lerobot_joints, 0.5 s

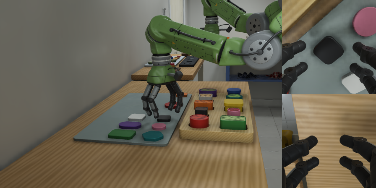R joints 45 -24 71 71 109 160 -26, 343 -459 138, 0 0 -100, -1 100 0, 31, tips 18 -24 147, 18 24 146, -18 24 146, -18 -24 146. L joints -16 -12 45 73 129 136 14, 458 90 41, -1 0 -100, 65 76 0, 67, tips 18 42 146, 18 -42 147, -18 -42 147, -18 42 147. Torso joints 788. Base. Camera 244 1045 342, 28 -93 -24, -96 -27 -5
{"right_j1.pos": 45.1, "right_j2.pos": -23.7, "right_j3.pos": 70.6, "right_j4.pos": 70.6, "right_j5.pos": 109.2, "right_j6.pos": 160.5, "right_j7.pos": -26.4, "right_grip.pos": 25, "right_thumb_x.pos": 18.1, "right_thumb_y.pos": -23.8, "right_thumb_z.pos": 146.7, "right_index_x.pos": 18.4, "right_index_y.pos": 23.7, "right_index_z.pos": 146.5, "right_middle_x.pos": -18.4, "right_middle_y.pos": 24.1, "right_middle_z.pos": 146.5, "right_ring_x.pos": -18.4, "right_ring_y.pos": -23.9, "right_ring_z.pos": 146.3, "left_j1.pos": -15.9, "left_j2.pos": -11.7, "left_j3.pos": 45.4, "left_j4.pos": 73.1, "left_j5.pos": 128.7, "left_j6.pos": 136.4, "left_j7.pos": 13.7, "left_grip.pos": 53, "left_thumb_x.pos": 18.4, "left_thumb_y.pos": 41.6, "left_thumb_z.pos": 146.0, "left_index_x.pos": 18.4, "left_index_y.pos": -41.5, "left_index_z.pos": 146.7, "left_middle_x.pos": -18.4, "left_middle_y.pos": -41.7, "left_middle_z.pos": 146.7, "left_ring_x.pos": -18.4, "left_ring_y.pos": 41.8, "left_ring_z.pos": 146.6, "t1.pos": 788.1, "forward.pos": 0.0, "left.pos": 0.0, "turn_left.pos": 0.0}

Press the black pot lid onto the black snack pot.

{"right_j1.pos": 45.1, "right_j2.pos": -23.6, "right_j3.pos": 70.5, "right_j4.pos": 70.6, "right_j5.pos": 109.1, "right_j6.pos": 160.5, "right_j7.pos": -26.4, "right_grip.pos": 25, "right_thumb_x.pos": 18.5, "right_thumb_y.pos": -23.4, "right_thumb_z.pos": 146.8, "right_index_x.pos": 18.4, "right_index_y.pos": 24.0, "right_index_z.pos": 146.3, "right_middle_x.pos": -18.4, "right_middle_y.pos": 24.2, "right_middle_z.pos": 146.4, "right_ring_x.pos": -18.4, "right_ring_y.pos": -24.0, "right_ring_z.pos": 146.2, "left_j1.pos": -16.0, "left_j2.pos": -11.4, "left_j3.pos": 44.3, "left_j4.pos": 73.4, "left_j5.pos": 129.6, "left_j6.pos": 135.1, "left_j7.pos": 15.0, "left_grip.pos": 44, "left_thumb_x.pos": 18.4, "left_thumb_y.pos": 33.6, "left_thumb_z.pos": 147.0, "left_index_x.pos": 18.4, "left_index_y.pos": -33.5, "left_index_z.pos": 146.7, "left_middle_x.pos": -18.4, "left_middle_y.pos": -33.7, "left_middle_z.pos": 146.7, "left_ring_x.pos": -18.4, "left_ring_y.pos": 33.8, "left_ring_z.pos": 146.7, "t1.pos": 788.2, "forward.pos": 0.0, "left.pos": 0.0, "turn_left.pos": 0.0}
